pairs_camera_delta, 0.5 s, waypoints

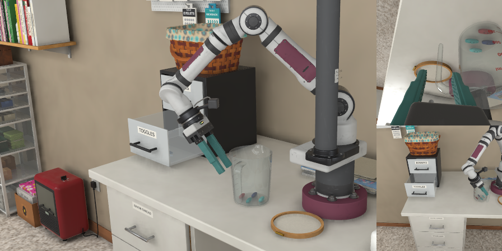R 94 108 1410, 56 82 -2, 46 -30 83, 36. Camera 636, -5 -96 -28

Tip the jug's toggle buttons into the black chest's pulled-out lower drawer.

position x=+16 y=+25 z=+0 rotation rx=-0.3 ry=+0.5 rz=+0.3
